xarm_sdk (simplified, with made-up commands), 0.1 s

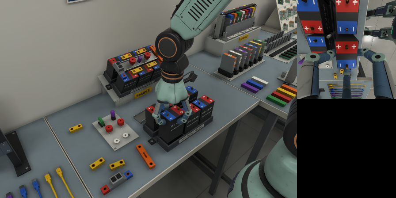R 310 71 124, 1 0 -100, -83 55 0, 43, tips 0 -32 145, 28 16 146, -20 13 144. Base. Camera -11 444 584, 59 -52 -62, -67 -74 -1
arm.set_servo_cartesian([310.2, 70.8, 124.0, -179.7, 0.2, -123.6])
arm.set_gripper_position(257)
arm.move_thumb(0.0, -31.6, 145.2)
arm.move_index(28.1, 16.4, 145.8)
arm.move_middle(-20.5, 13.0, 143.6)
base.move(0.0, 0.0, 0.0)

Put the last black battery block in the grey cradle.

arm.set_servo_cartesian([310.1, 70.7, 126.5, -179.5, -0.4, -123.6])
arm.set_gripper_position(168)
arm.move_thumb(0.0, 2.8, 127.1)
arm.move_index(-10.7, -13.0, 115.1)
arm.move_middle(11.8, -6.1, 120.1)
